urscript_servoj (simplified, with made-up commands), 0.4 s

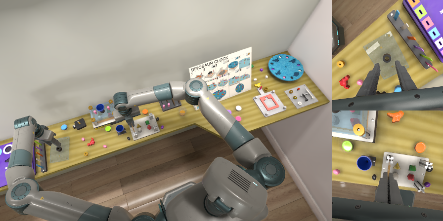R joints 90 -5 -93 73 -89 88 -98, 599 155 953, 0 -1 -100, -6 -100 1, 2. L joints 99 56 -113 63 -78 78 -29, 670 586 935, 0 0 -100, 55 83 0, 42. Torso joints 711. Base. Camera 61 143 2041, 44 -16 -88, -40 -92 -3
right: servoj([1.5786, -0.0888, -1.6177, 1.2802, -1.5545, 1.5306, -1.7128])
right: rq_move(250)
left: servoj([1.7364, 0.9798, -1.9792, 1.1008, -1.3650, 1.3698, -0.5047])
left: rq_move(171)
set_torso([0.711])
set_base([0.000, 0.000, 0.0000])

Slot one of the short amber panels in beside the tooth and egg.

right: servoj([1.5662, -0.0829, -1.6251, 1.2908, -1.5686, 1.5146, -1.7073])
right: rq_move(254)
